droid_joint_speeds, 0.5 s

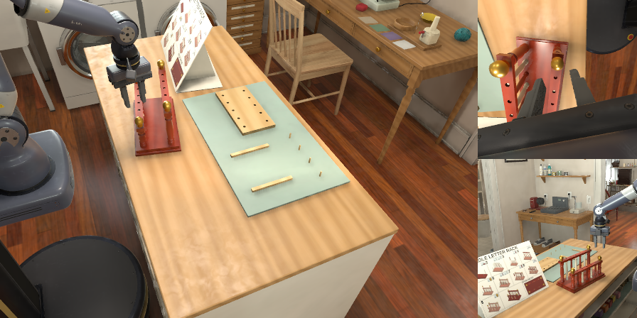R joints -12 16 104 0 59 90, 401 70 209, 0 0 -100, -98 -20 0, 39. Torso joints 575. Base. Camera 288 -871 891, 31 63 -71, 91 -40 4

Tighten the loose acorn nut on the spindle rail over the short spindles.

[0.00, -0.18, -0.20, 0.00, 0.38, 0.00, 0.37, 0.000, 0.000, 0.000, 0.000]
